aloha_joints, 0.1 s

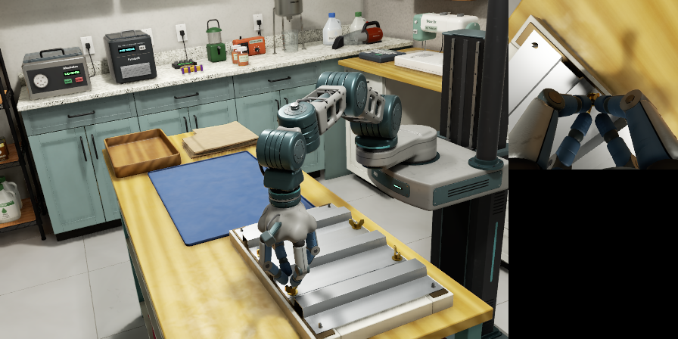R joints -18 -20 56 47 0 77 126, 630 376 82, 0 0 -100, 3 -100 0, 15, tips 0 -17 157, 16 0 157, 0 17 156, -16 0 157. Torso joints 581. Base. Camera 952 1156 650, -30 -88 -37, -93 36 -9
[-0.318, -0.348, 0.970, 0.822, 0.001, 1.349, 2.206, 0.09, 0.000, -0.017, 0.157, 0.016, 0.000, 0.157, 0.000, 0.017, 0.156, -0.016, 0.000, 0.157, 0.581, 0.000, 0.000, 0.000]

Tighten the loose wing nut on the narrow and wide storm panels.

[-0.272, -0.408, 0.993, 0.785, -0.001, 1.363, 1.724, 0.13, 0.000, -0.021, 0.158, 0.021, 0.000, 0.158, 0.000, 0.020, 0.157, -0.021, 0.000, 0.157, 0.581, 0.000, 0.000, 0.000]
